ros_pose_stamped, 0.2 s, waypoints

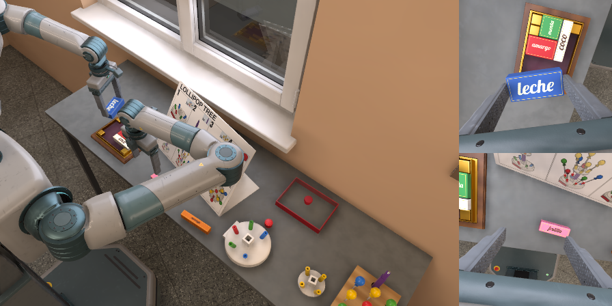R 443 -37 100, 1 1 -100, -1 -100 -1, 103. L 527 238 148, 0 0 -100, -94 -34 0, 94. Base. Camera 11 -771 1208, 47 38 -80, 64 -77 1
right_pose: {position: {x: 0.4426, y: -0.0370, z: 0.0999}, orientation: {x: -1.000, y: 0.006, z: -0.005, w: 0.004}}
right_gripper: {position: 0.1026}
left_pose: {position: {x: 0.5271, y: 0.2380, z: 0.1482}, orientation: {x: 0.818, y: -0.575, z: 0.000, w: 0.001}}
left_gripper: {position: 0.0939}
base: {forward: 0.0000, left: 0.0000, turn_left: 0.000}

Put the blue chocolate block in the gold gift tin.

right_pose: {position: {x: 0.4307, y: -0.1074, z: 0.1101}, orientation: {x: -1.000, y: 0.005, z: -0.001, w: -0.001}}
left_pose: {position: {x: 0.5150, y: 0.2298, z: 0.0958}, orientation: {x: 0.730, y: -0.683, z: -0.001, w: 0.001}}
left_gripper: {position: 0.0796}
base: {forward: 0.0000, left: -0.0001, turn_left: 0.000}
